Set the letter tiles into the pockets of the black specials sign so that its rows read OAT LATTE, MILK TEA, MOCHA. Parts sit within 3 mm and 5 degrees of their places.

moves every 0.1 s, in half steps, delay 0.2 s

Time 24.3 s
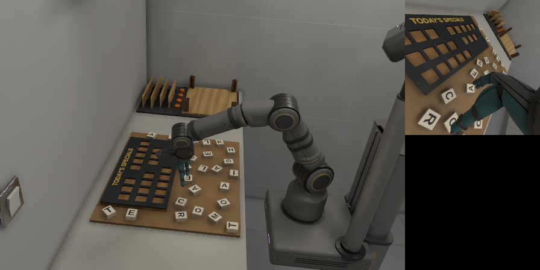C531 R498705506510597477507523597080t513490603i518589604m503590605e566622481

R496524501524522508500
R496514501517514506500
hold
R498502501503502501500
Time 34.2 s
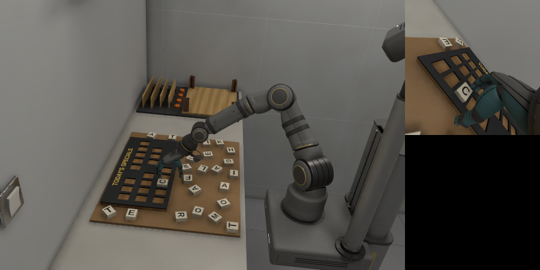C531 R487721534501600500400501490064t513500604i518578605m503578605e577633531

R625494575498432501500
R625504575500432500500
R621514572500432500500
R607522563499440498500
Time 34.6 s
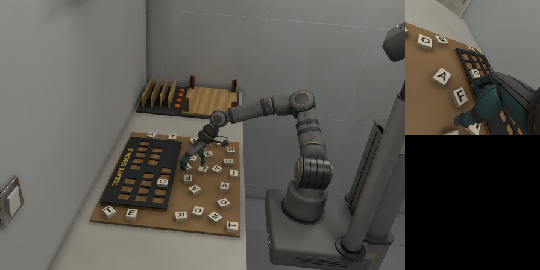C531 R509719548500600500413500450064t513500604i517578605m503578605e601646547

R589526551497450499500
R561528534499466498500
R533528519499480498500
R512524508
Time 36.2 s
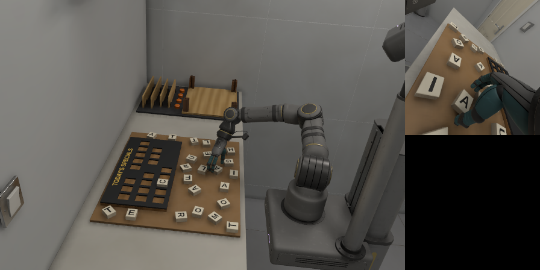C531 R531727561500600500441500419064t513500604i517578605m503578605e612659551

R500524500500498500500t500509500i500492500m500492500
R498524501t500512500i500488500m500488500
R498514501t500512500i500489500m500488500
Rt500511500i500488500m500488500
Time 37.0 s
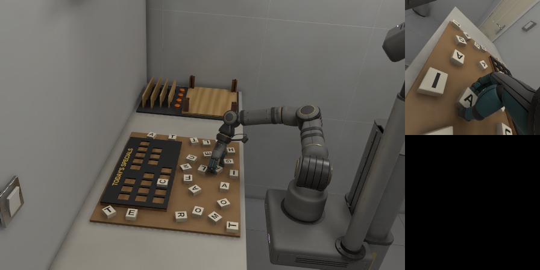C531 R531731561500600500442500418038t513513605i517564606m503564605e611661552

R491458495500502500500t502527492m500491497
R473452487500510500500t502528491i499479494m501488497
R448454478500518500500
R417466464500528500500i499480495
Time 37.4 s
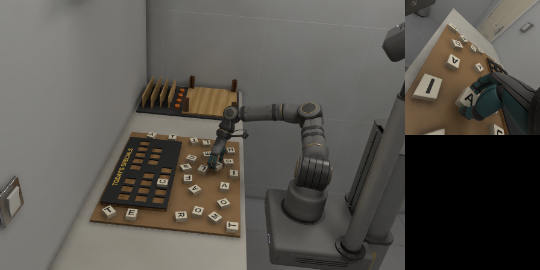C531 R531726560500600500442500419034t513516604i518563605m503563605e612658551

R394476454500536500500
R378482447500540500500
R372486443500542500500e422476488
R371490441501544502500
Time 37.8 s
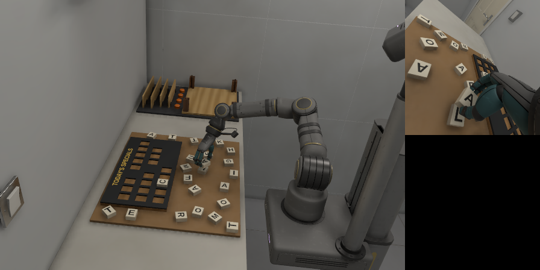C531 R515718553500600500427500432034t513516604i518562605m504563605e605653550

R371492441501544502500
R372496443501544502500
R370500444501544502500
R370506444501544502500
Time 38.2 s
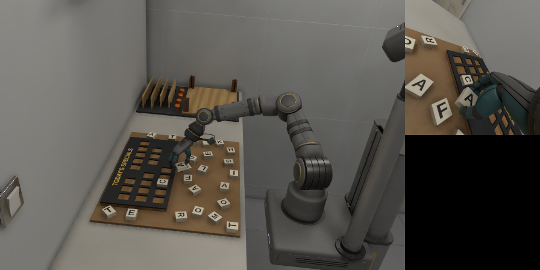C531 R491717542501600500411501454034t513516604i518562605m504563605e589648546

R369508442501544502500
R372510443501544502500
R375510444501544502500
R388510452503538501500
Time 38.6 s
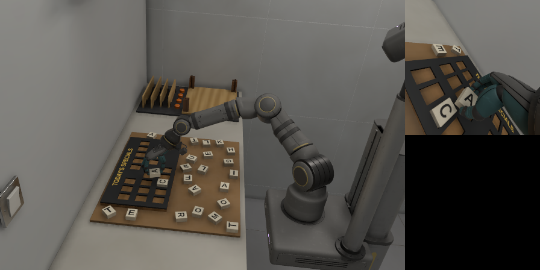C531 R467718531501600499402501481034t513516604i518562605m504563605e568645536

R407508460503532501500
R438512473503522501500
R466518485
R487524494501504502500
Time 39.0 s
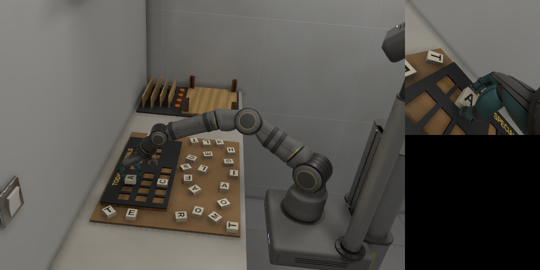C531 R447720522501600499400501504034t513516604i518562605m504563605e550651520

R496526500501502502500
R499522503
R501516502
R500510500
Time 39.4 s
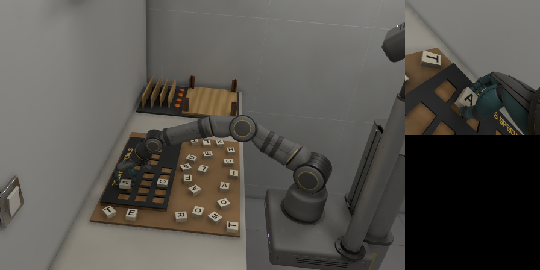C531 R444723521500600500400500508034t513516604i518562605m504563605e546655516

hold
R500500500
hold
hold
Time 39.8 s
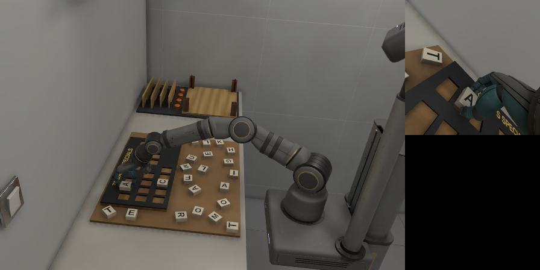C531 R444726521500600500400500508034t513516604i518562605m504563605e546656516

hold
hold
R503498501
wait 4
R503500501500498500500
R503502503
R503502503500498500500
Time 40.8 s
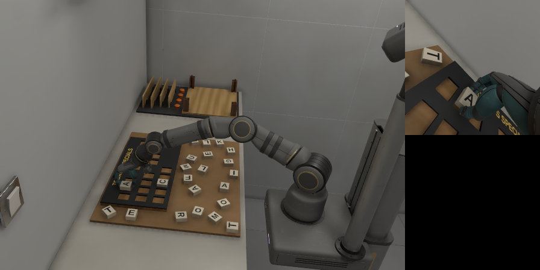C531 R445726521500600500400500508034t513516604i518562605m504563605e546656516

hold
R503504501t503529491m500489497
R501506502
R501508502
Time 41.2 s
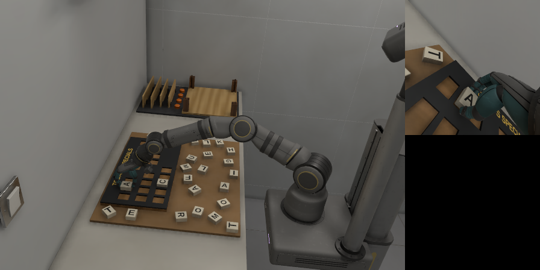C531 R445726522500600500400500507034t513516604i518562605m504563605e546656516

R500506500
R500506500
hold
hold
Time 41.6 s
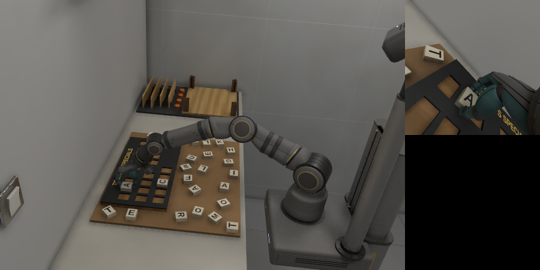C531 R445727522500600500400500507034t513516604i518562605m504563605e546656517

Rt502522494i500485496m500492498
R500504500t501508499i500495499m500497499
Rt500499500i500501500m500501500
R500502500t500499500
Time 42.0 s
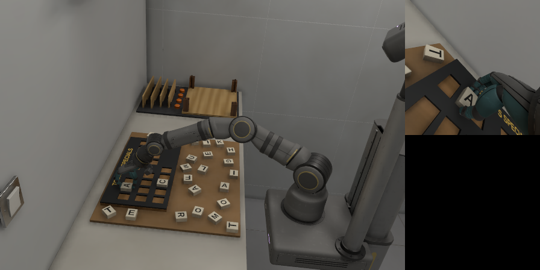C531 R445728522500600500400500507034t513516604i518562605m504563605e546657516

R500500500t500498500i500502500m500502500
R500494500t500498500i500502500m500502500
R500480500t500494500i500506500m500506500
R502464499t500490500i500511500m500511500
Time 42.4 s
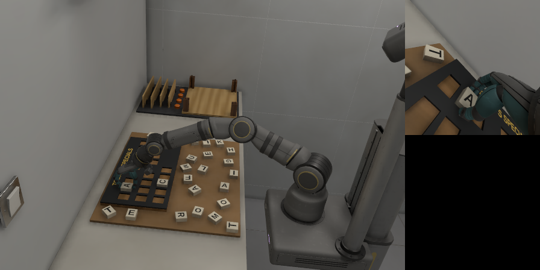C531 R445728522500600500400500507038t513513604i518564605m504564605e546657516

R503462492i500509500m500509500e510480503
R505466481504500499500t500495500i500505500m500505500
R513478452508500499500
R521486423513500499500
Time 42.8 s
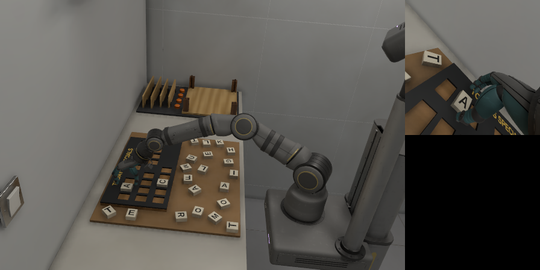C531 R445722521500600500400500507057t513504605i518574605m504574605e547654517

R532494395514500499500
R535502383516500498500
R533512388516500498500
R529522405514500499500
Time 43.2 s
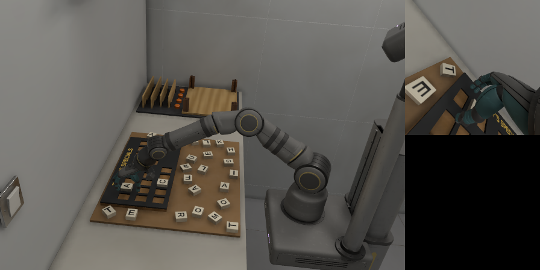C531 R450720506501600508400500507058t513504605i518575605m504575605e548644509

R519528434511500500500
R511528463
R503524486
R501518497
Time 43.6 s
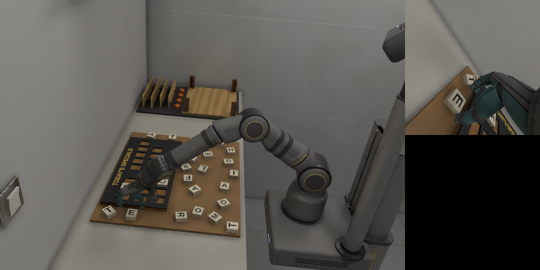C531 R455724490501599517400500507058t513504605i518575605m504575605e548638493

hold
hold
hold
R501514504t500503500i500497500m500497500
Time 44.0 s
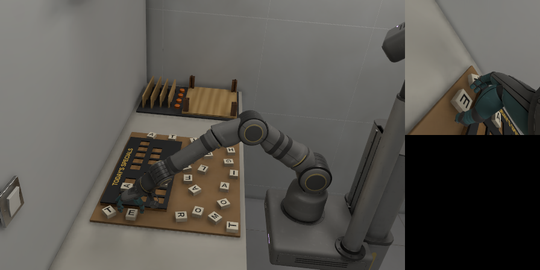C531 R455727489501599517400500507058t513504605i518575605m504575605e548640491

R501524504t500508500i500492500m500492500
R503524503t500512500i500488500m500488500
R501514502t500511500i500488500m500488500
Rt500511500i500488500m500488500
R500500500t500510500i500494500m500495500
